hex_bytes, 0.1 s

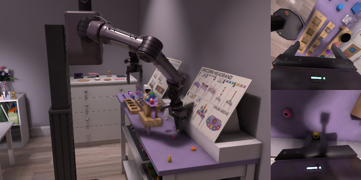R 237 498 1186, 16 99 7, -38 0 92, 25. L -7 331 1674, 0 100 0, 75 0 66, 110. Base. Camera 514, 0 23 97, 100 1 0

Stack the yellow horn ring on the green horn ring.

7F37FD7B3800800800FFF800800800800800800000800800800
